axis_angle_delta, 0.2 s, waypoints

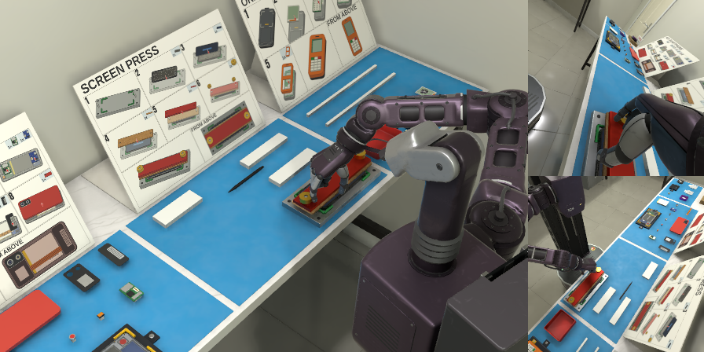R 459 -171 53, 0 0 -100, 23 97 0, 34, tips 13 6 105, 13 68 106, 6 37 62, -8 34 56, -18 33 50. Base. Camera -381 608 1105, 61 -44 -66, -59 -81 0

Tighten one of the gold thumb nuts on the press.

position: 0.7 1.8 0.0; rotation: 0.11 0.52 0.85 0.3; gripper: 3.6; index: 0.1 0.4 0.0; middle: 0.0 0.0 0.0; ring: 0.0 0.1 -0.1; little: 0.0 0.0 0.0
base: 0.0 0.0 0.0
